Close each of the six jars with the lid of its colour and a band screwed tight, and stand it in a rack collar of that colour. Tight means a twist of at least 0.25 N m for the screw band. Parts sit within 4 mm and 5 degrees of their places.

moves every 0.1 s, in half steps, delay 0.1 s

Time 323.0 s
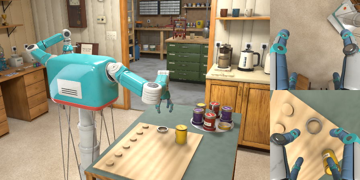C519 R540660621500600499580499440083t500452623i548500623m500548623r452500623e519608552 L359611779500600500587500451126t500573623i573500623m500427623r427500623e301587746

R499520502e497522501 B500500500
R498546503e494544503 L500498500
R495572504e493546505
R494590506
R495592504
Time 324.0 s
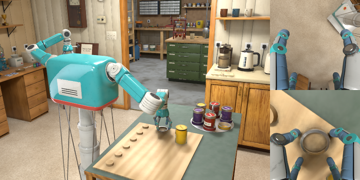C519 R539692622500600499580499440080t500453623i547500623m500546623r453500623e517624556 L359611779500600500587500451126t500573623i573500623m500427623r427500623e301587746

R498510499t500505500i495500500m500495500r505500500
R498502499t500505500i495500500m500495500r505500500
Rt500505500i495500500m500495500r505500500
Rt500502500i495500500m500495500r505500500
R500492500i498500500m500499500r502500500
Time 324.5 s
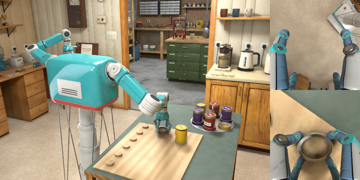C519 R539695622500600499580499440068t500459623i541500623m500541623r459500623e517625556 L359611779500600500587500451126t500573623i573500623m500427623r427500623e301587746

R501474498t500512497i483500496m500483496r517500496
R502452497501498503500t500524493i468500489m500468489r532500489
R505426491501490503500t500531488i458500481m500459481r541500481
R510406483500480500500m500460482r540500482e497450482
R517406470500468500500t500529489i460500482e485454478
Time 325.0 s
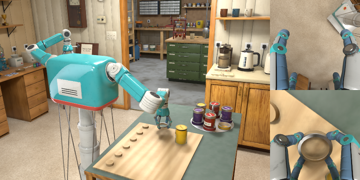C519 R540683621499600500583500444064t500461623i539500623m500539622r462500623e517616553 L359611779500600500587500451126t500573623i573500623m500427623r427500623e301587746

R524414458500460500500e470480476
R535434444500458500500e459508479
R543454433500458500500e458516481
R549474422500458500500e463506484
R553488415498458499500e466514487
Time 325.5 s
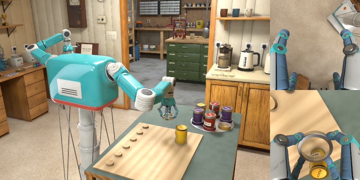C519 R548666609499600500596501474064t500462623i539500623m500539622r462500622e509615548 L359611779500600500587500451126t500573623i573500623m500427623r427500623e301587746

R554496413498458499500e474512492
R552498417498460499500
R540498433498466499500
R528496456500472500500
R513496477500484500500
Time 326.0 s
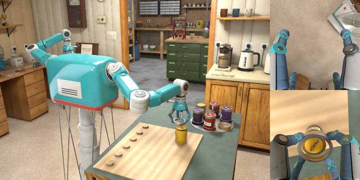C519 R561665588499600499600501510064t500462623i539500623m500539622r462500622e503615545 L359611778500600500587500451126t500573623i573500623m500427623r427500623e301587746

hold
R500498500498500499500
hold
R500500500
R500510504
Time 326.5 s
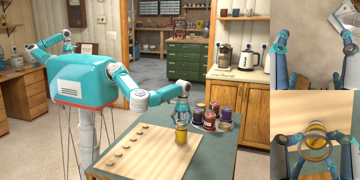C519 R563665585499600499599501517064t500462623i539500623m500539622r462500622e503615545 L359611779500600500587500451126t500573623i573500623m500427623r427500623e301587746

R500520507
R500524504
R499526502
R500520500
R500514500
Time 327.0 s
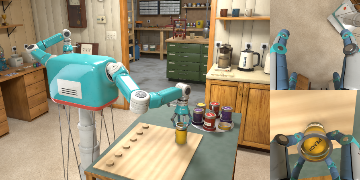C519 R563671586499600499599501517064t500462623i539500623m500539622r462500622e504617546 L359611779500600500587500451126t500573623i573500623m500427623r427500623e301587746

hold
hold
hold
R500504500500542500500
R498504499500584500500e494528506
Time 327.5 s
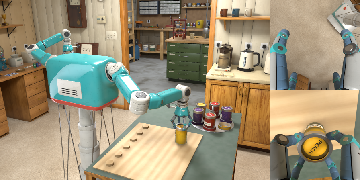C519 R563672586500600499599501517064t500462623i539500622m500539622r462500622e504617546 L359611779500600500587500451126t500573623i573500623m500427623r427500623e301587746

R498504499500602500500
R500504500500604500500
R500504500500606500500e496534511
R498504499500606500500
R498504499500604500500e497536514
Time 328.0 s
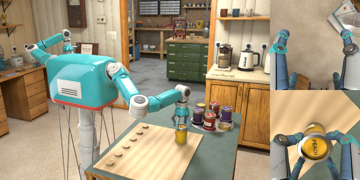C519 R563672586500600499576499435064t500462623i539500622m500539622r462500622e502625548 L359611779500600500587500451126t500573623i573500623m500427623r427500623e301587746

R500504500499604502500
R501504498500604500500e499516506
R499504497500604500500
R498504499500604500500e496508502
R498504499500604500500e497502501
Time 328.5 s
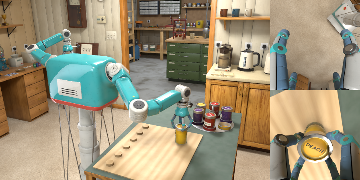C519 R563673586500600499482499402064t500462623i539500622m500539622r462500622e502631550 L359611779500600500587500451126t500573623i573500623m500427623r427500623e301587746

R499504497500604500500e498498499
R499504497502604501500e498500499
R498504499502604501500
R498504499499606502500e497502501
R498504499499606502500e498498499
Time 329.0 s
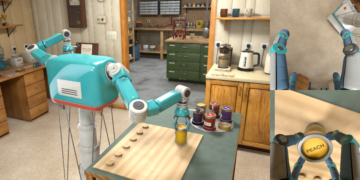C519 R563673586500600500414500450064t500462623i539500622m500539622r462500622e502632551 L359611779500600500587500451126t500573623i573500623m500427623r427500623e301587746

R498504499500604500500e499496497
R498504499500604500500
R499504497502604501500e497502501
R498504499502604501500
R498504499499604502500e499496497
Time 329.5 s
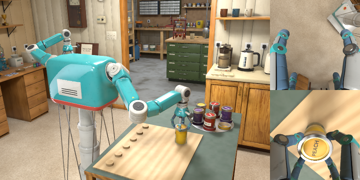C519 R563673586500600500410500543064t500462623i539500622m500539622r462500622e501631550 L359611779500600500587500451126t500573623i573500623m500427623r427500623e301587746

R498504499499604502500
R498504499500604500500e499494497
R498504499500604500500
R498504499502604501500t500522493i469501489m500469489r531501489e498508503
R498504499502604501500t500508499i489500498m500488498r511500498
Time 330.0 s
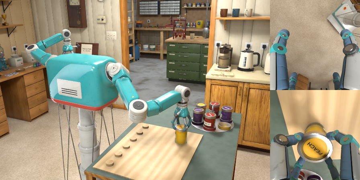C519 R563673586500600499492501600064t500462623i539500622m500539622r462500622e501632551 L359611779500600500587500451126t500573623i573500623m500427623r427500623e301587746

R498504499500598500500t500499500i501500500m500501500r499500500
R498504499500568500500t500498500i502500500m500502500r498500500
R498502499t500497500i503500500m500503500r497500500
R500500500499474502500t500496500i504500500m500503500r497500500
R500498500500430500500t500494500i505500500m500505500r495500500
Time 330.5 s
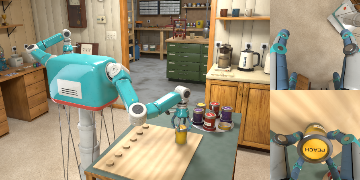C519 R563674586500600499548501588070t500459623i541500622m500542622r458500623e501636553 L359611779500600500587500451126t500573623i573500623m500427623r427500623e301587746

R500496500500410500500t500496500
R500496500500408500500m500503501
R500496500500408500500i501500501
R500496500500408500500
R500496500500408500500
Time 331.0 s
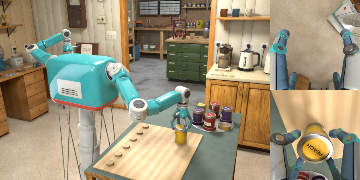C519 R563674586500600499474501597079t500454623i546500623m500546623r454500623e502628549 L359611779500600500587500451126t500573623i573500623m500427623r427500623e301587746

R500496500500408500500
R500496500500408500500r500500501
R498498499500406500500t500504501i496500500m500496500r505500501
R500498500502406501500t500505501i495500500m500495500e498500499
R501496498502414501500t500505500m500495500r505500500e498512503
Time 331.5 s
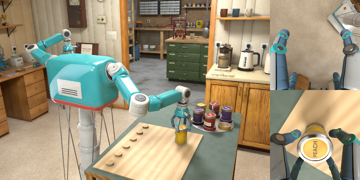C519 R563674586499600499409500542078t500454623i546500623m500546623r454500623e503620546 L359611779500600500587500451126t500573623i573500623m500427623r427500623e301587746

R501496498500446500500t500505500i495500500m500495500r505500500
Rt500505500i500500499m500495500r505500500
Rt500502500i501500500m500499500r505500500
Rt500510498i484500497m500485497r515500497
R498498499t500522493i468500490m500469490r530500490
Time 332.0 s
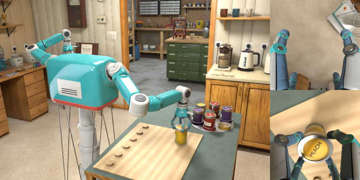C519 R563674586499600499400499502068t500460624i542500623m500541623r459500624e503621547 L359611779500600500587500451126t500573623i573500623m500427623r427500623e301587746

R498504499500502500500t500530488i458500482m500458481r541500481
R500508500500512500500
R500512500500540500500m500460482
R498516499500570500500
R498518499502584501500
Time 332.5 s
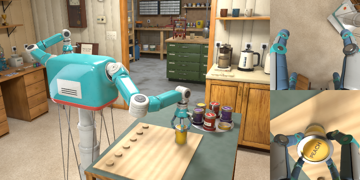C519 R563675586500600499401500515064t500462623i539500623m500539622r462500622e503623547 L359611779501600500587500451126t500573623i573500623m500427623r427500623e301587746

R498518499502586501500
R498520499502586501500
R498520499502586501500
R498520499501578503500
R500522500501570503500
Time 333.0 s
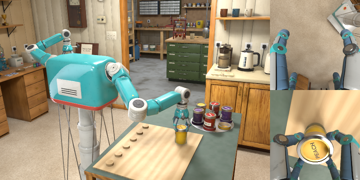C519 R563675586501600499440501580064t500462622i539500622m500539622r461500622e501629550 L359611779501600500587500451126t500573623i573500623m500427623r427500623e301587746

R498522499499568502500
R498520499500566500500
R500522500502568501500
R504502498499490502500 L505496499
hold
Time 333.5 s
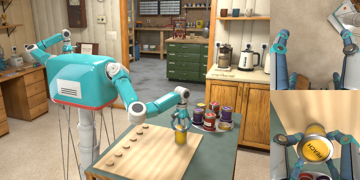C519 R563675586501600499497501600064t500462622i539500622m500539622r461500622e501635552 L359611779501600500587500451126t500573623i573500623m500427623r427500623e301587746

hold
hold
hold
R506484497500500500500e506482494
R517462494e517460487
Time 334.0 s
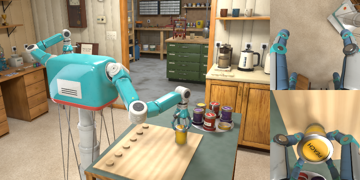C519 R563675586500600499480501598064t500462622i539500622m500539622r461500622e502632551 L359611779500600500587500451126t500573623i573500623m500427623r427500623e301587746

R539440488501498498500e534452492
R557426482501494498500
R569426475500490500500
R576434472500490500500
R580438472501490498500 L498498499
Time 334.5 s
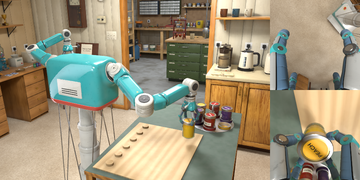C519 R575661582500600499476501597064t500462622i539500622m500539622r461500622e511622551 L359611779500600500587500451126t500573623i573500623m500427623r427500623e301587746

R580440472500488500500
R581440471500488500500
R580440472500488500500e559432538
R578444473499490497500e559426543
R573448473499490497500
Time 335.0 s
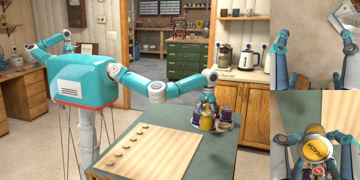C519 R597646574499600500466500594064t500462622i539500622m500539622r462500622e528607559 L360611778500600500587500451126t500573623i573500623m500427623r427500623e301587746

R556458479500490500500
R537470487498492499500
R518482492
hold
hold
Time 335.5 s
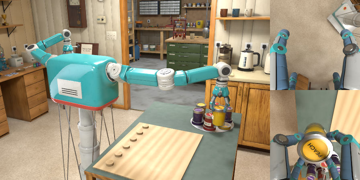C519 R611638569500600499459501591064t500462622i539500622m500539622r462500622e539595571 L360611779500600500587500451126t500573623i573500623m500427623r427500623e301587746

hold
B501500500
B507500501
B519500503
R501494505500500500500 B532500506
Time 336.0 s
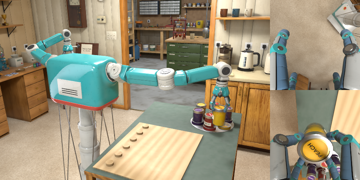C519 R611638570500600499459501591064t500462622i539500622m500539622r462500622e540595572 L360611779500600500587500451126t500573623i573500623m500427623r427500623e302587747

B543500509
B552500510
B558500512
B561501513
B560501512
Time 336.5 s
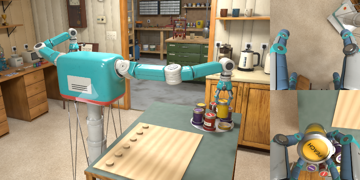C519 R627638601500600499457501590064t500462622i539500622m500539622r462500622e557595604 L370611802500600500589500454126t500573623i573500623m500427623r427500623e313587770

B556501509
R498494496 B549502507
B539502504
B526502499
B512502495
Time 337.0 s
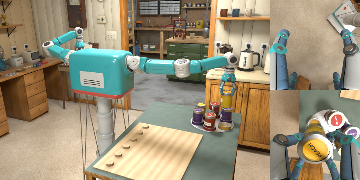C519 R641637631500600499453501588064t500462622i539500622m500539622r461500622e569595627 L376611822500600500590500457126t500573623i573500623m500427623r427500623e320587785

hold
hold
hold
hold
hold
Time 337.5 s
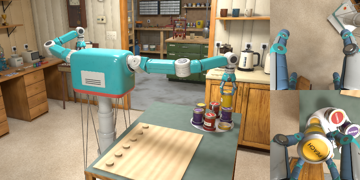C519 R642638632500600499454501589064t500462622i539500622m500539622r462500622e570595629 L378611825500600500590500457126t500573623i573500623m500427623r427500623e322587789

hold
hold
hold
hold
R499512502 B500500500
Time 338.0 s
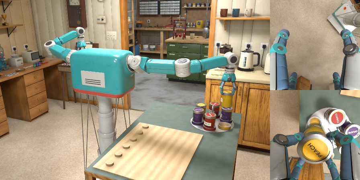C519 R642638631500600499454501589064t500462622i539500622m500539622r462500622e570595629 L378611825500600500590500456126t500573623i573500623m500427623r427500623e322587789

R499534502 L498498499
R500560500
R500576500499500502500
R499582502
R499582502
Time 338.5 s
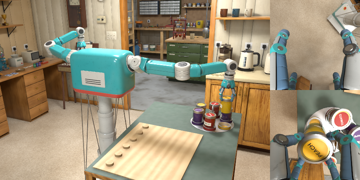C519 R642651631499600499454501589064t500462622i539500622m500539622r462500622e570602628 L378611825500600500590500457126t500573623i573500623m500427623r427500623e322587789

R500574500
R500564500
R500550500
R498540499
R500526500
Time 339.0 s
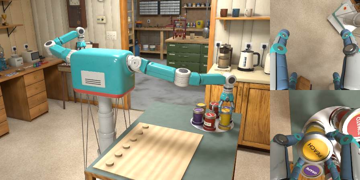C519 R642672631499600499454501589064t500462622i539500622m500539622r462500622e570613630 L378611825500600500590500457126t500573623i573500623m500427623r427500623e322587789

R498518499
hold
R498500499
hold
hold
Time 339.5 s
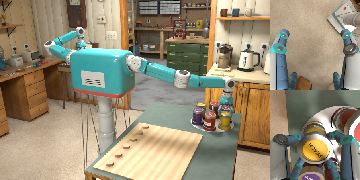C519 R642676632499600499454501589064t500462622i539500622m500539622r462500622e570614631 L378611825500600500590500457126t500573623i573500623m500427623r427500623e322587789

R498498499t500515496i478500494m500478494r522500494
R498496499t500501500i499500500m500499500r501500500
R500494500t500498500i501500500m500501500r499500500
R500490500t500497500i502500500m500502500r498500500
R498474499t500497500i503500500m500503500r497500500
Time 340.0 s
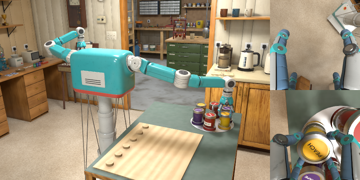C519 R642675632499600499454501589069t500459623i541500623m500541623r459500623e570614631 L378611825500600500590500456126t500573623i573500623m500427623r427500623e322587789

R497454501t500495500i505500500m500505500r495500500e494484487
R490428501r495500500e488472477
R482410503i504500500e484460468
R467404509t500490500i511500500m500510500r489500500e474458457
R453410514500500500500t500489500i511500500m500511500r489500500
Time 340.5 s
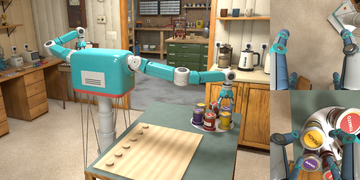C519 R640661632500600499454501589078t500454622i546500623m500546623r454500623e568608626 L378611825500600500590500456126t500573623i573500623m500427623r427500623e322587789

R441422519
R435434521t500495500m500505500
R444450517i502500500r498500500
R462466510
R481482505
